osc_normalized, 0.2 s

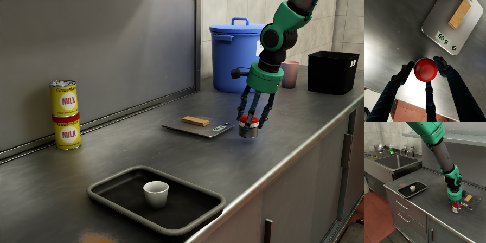R 698 457 63, 27 17 -95, 81 50 32, 65. Camera -496 857 482, 94 -15 -31, -16 -99 -1

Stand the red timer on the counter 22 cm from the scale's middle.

[-0.001, -0.060, -0.089, 0.008, -0.007, 0.023, 0.08]
